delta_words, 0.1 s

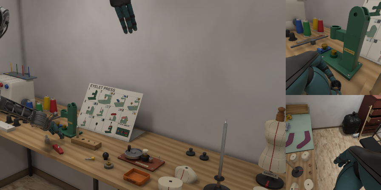R -50 59 1094, 22 88 42, 35 33 -88, 96, tips 15 -12 123, 21 106 124, 4 106 125, -13 107 122. L -446 738 1633, 53 81 24, 41 0 -91, 10, tips 15 -29 124, 15 -63 125, 6 -44 71, -10 -40 62. Base. Camera 784, 1 28 96, 100 -3 0

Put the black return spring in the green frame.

R right 0 L up 3 tipaway 0 close 10t501489497i502510497m500500497r500500497 B500500500
